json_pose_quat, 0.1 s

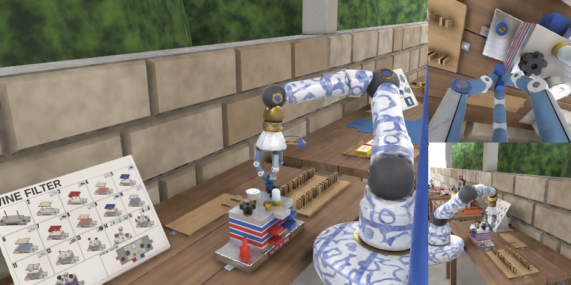R 424 -14 166, 3 8 -100, 14 99 8, 7, tips 0 -11 146, 11 6 146, -9 5 146. Base. Camera -229 998 630, 63 -73 -28, -77 -64 -5
{"arm": {"position": [0.424, -0.014, 0.166], "rotation": [0.014, 0.070, 0.997, 0.040], "gripper": 0.007, "thumb": [0.000, -0.011, 0.146], "index": [0.011, 0.006, 0.146], "middle": [-0.009, 0.005, 0.146]}, "base": [0.000, 0.000, 0.000]}

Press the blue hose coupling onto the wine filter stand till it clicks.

{"arm": {"position": [0.373, -0.024, 0.139], "rotation": [0.007, 0.035, 0.999, 0.040], "gripper": 0.000, "thumb": [0.000, 0.000, 0.140], "index": [-0.004, -0.002, 0.137], "middle": [0.006, -0.004, 0.137]}}
